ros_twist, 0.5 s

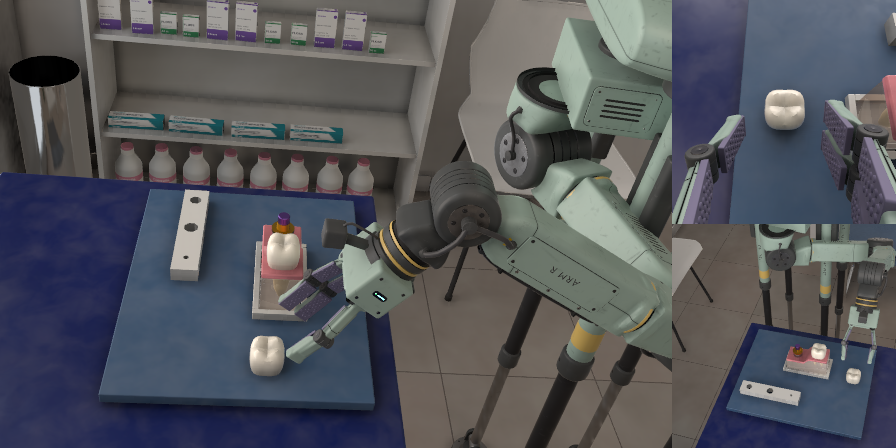R 548 390 87, 62 8 -78, 13 -99 0, 63. Camera 524 1002 725, 0 -79 -62, -99 -9 11

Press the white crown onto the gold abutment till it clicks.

twist: {linear: {x: 0.047, y: 0.005, z: -0.056}, angular: {x: 0.00, y: 0.00, z: -0.02}}
gripper: {position: 0.063}
